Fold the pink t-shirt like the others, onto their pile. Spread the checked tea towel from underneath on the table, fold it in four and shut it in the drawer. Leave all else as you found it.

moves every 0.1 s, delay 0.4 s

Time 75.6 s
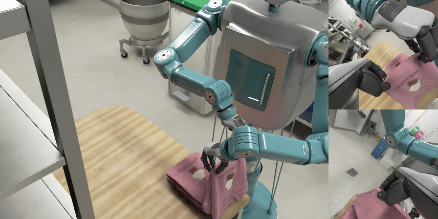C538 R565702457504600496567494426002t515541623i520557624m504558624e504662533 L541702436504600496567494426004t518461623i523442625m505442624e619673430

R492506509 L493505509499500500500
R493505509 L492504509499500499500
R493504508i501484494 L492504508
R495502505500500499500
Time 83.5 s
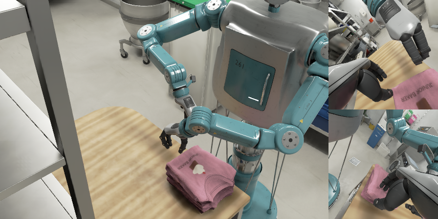C538 R527715501500600500550500413035t515522625i521572626m504572626e485662587 L510715474500600501579500439035t515478624i521428626m504428625e597682451

B472454500
B469450500
B468446499
B467444499
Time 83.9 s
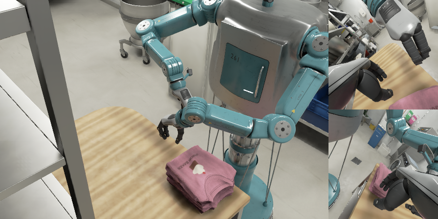C538 R524715516500600500550500413035t515522625i521572626m504572626e483662599 L507715489500600501579501438035t515478624i521428626m504428625e594682464

B466444500
B467445500
B469448499
B471452499
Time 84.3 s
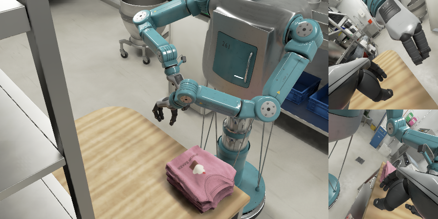C538 R518715543500600500550500413035t515522625i521572626m504572626e478662625 L502715516500600500579500438035t515478624i521428626m504428625e589682489

B474457500
B478463500
B482470500
B486478500
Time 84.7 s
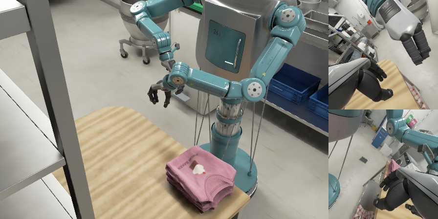C538 R513715571500600500550500413035t515522625i521572626m504572626e472662653 L496715544500600500579500438035t515478624i521428626m504428625e583682518

B492486500
hold
hold
hold
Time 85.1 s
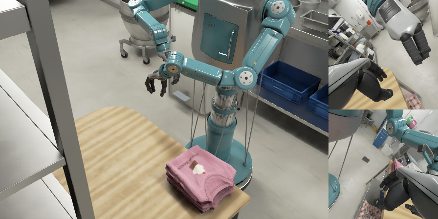C538 R509715589500600500550500413035t515522625i521572626m504572626e468662673 L492715562500600500579500438035t515478624i521428626m504428625e579682537

hold
hold
hold
hold
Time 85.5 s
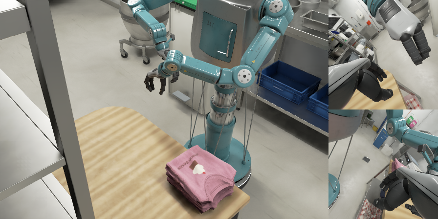C538 R508715591500600500550500413035t515522625i521572626m504572626e467662677 L492715564500600500579500438035t515478624i521428626m504428625e578682541

R498500501500504500500 L506500498500497500500
R497501502500507500500 L511501496500493500500
R496502502500509500500 L515502494500491500500
R495502502500511500500 L516502493500490500500
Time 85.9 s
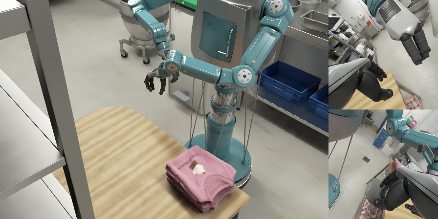C538 R508715591500600500550500413035t515522625i521572626m504572626e467662677 L492715564500600500579500438035t515478624i521428626m504428625e578682541

R494503502500512500500 L517503493500489500500
R494504502500512500500 L518504494500488500500
R494505503500513500500 L519505494500488500500
R494506502500514500500 L519506493500487500500
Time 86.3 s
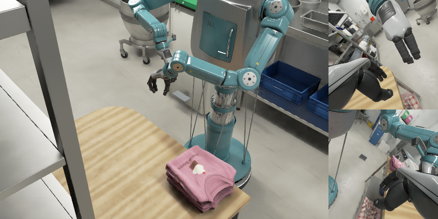C538 R507716592500600500540500408035t515522625i521572626m504572626e468663679 L497715562500600500584500446035t515478624i521428626m504428625e583685540

R494507501500515500500 L519507492500486499500
R494508501500515501500 L519508492500486499500
R494509501500515501500 L519510493500486500500
R495509500500516500500 L518510493500485500500
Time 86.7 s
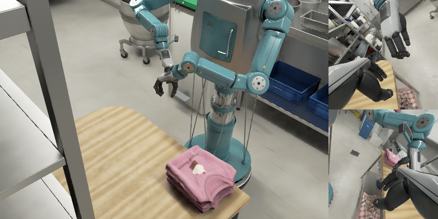C538 R504717593501600500522500402035t515522625i521572626m504572626e469665682 L504717560499600500593501462035t515478624i521428626m504428625e593689539

R495510499500516500500 L517510493500484500500
R495511499500516500500 L516511493499484500500
R496512498500517500500 L514512493499485500500
R497513498500517501500 L513513493500485499500
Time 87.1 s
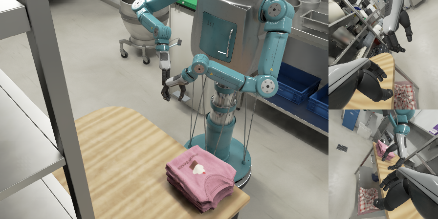C538 R502721593500600500500500400035t515522625i521572626m504572626e472669684 L513721557500600500598501483035t515478624i521428626m504428625e603693540

R497514497500517501500 L513515494500485499500
R496516497500517500500 L513516495500485500500
R496517496500516500500e511514492 L512517495500486500500
R497518496500516501500e511514491 L511519494500486500500
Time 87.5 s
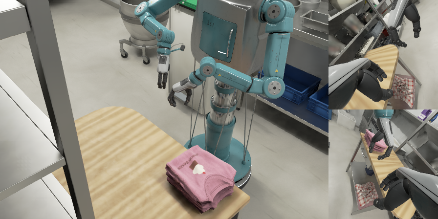C538 R500726593501600500475500403035t515522625i521572626m504572626e475675684 L519726553499600500600501506035t515478624i521428626m504428625e611697544

R497520496500515501500 L510520494500486500500
R497521496500515500500 L509521495499486500500
R497521496500515500500 L508521497499487500500
R497521496500514500500 L508521497500488500500
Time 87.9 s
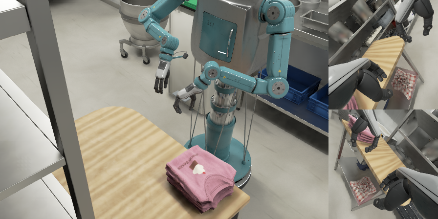C538 R498732591501600500452500412035t515522625i521572626m504572626e480682681 L524732551500600500596500527035t515478624i521428626m504428625e618700549

R497520496500513501500 L507521496500488500500
R498520496500513501500 L506521496500488500500
R498520496500512500500 L505519497500489500500
R498519497500511500500 L504518498499491500500
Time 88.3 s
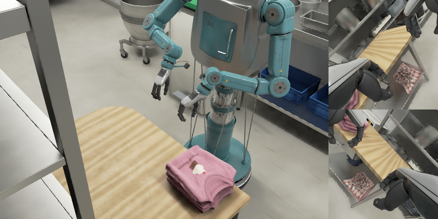C538 R497741589501600500434500425035t515522625i521572626m504572626e486688677 L528741549500600500589500546035t515478624i521428626m504428625e622702556

R498517497500510500500 L503517498499492500500
R499514497500509500500 L502515498500492500500
R499508498 L501509499
hold
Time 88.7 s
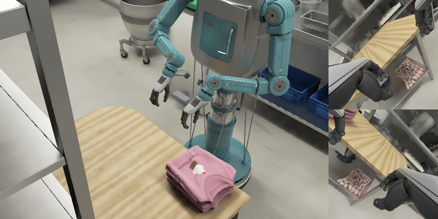C538 R496750588500600500421501439035t515522625i521572626m504572626e493693673 L531750547500600500580500560035t515478624i521428626m504428625e624704563

R500501500
hold
hold
L500501500
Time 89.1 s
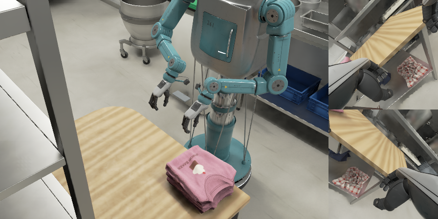C538 R495755587500600500415501447035t515522625i521572626m504572626e497696670 L531755547500600500574500567035t515478624i521428626m504428625e623705567

R500503500e502505500 L500504500e499504502
R500507500e506511502 L500507500e499508505
R500511500e508517503 L500511500e499513506
R500514500e508520503 L500514500e499516506
R500518500e508524502 L500518500e499520505
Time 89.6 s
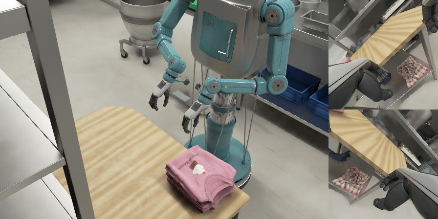C538 R495755587500600500415500447035t515522625i521572626m504572626e497696671 L531755547500600500575500567035t515478624i521428626m504428625e623705567

R500521500e508526502 L500521500e499522505
R500525500e509527502 L500524500e499523506
R500527500e510527501 L500526500e498522506
R500526500e508526501 L500526500e498522505
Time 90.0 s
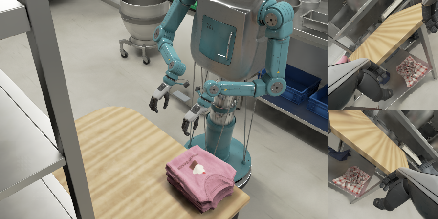C538 R496760587501600500416501446035t515522625i521572626m504572626e500703672 L531760547500600500574500567035t515478624i521428626m504428625e623710569

R500522500e505525501 L501522501500500499500e499522503
R501522500e505525501 L500522501e499522503
R500521500e505524501 L500522500e499522503
R500520500e503524500 L500520500e500521503
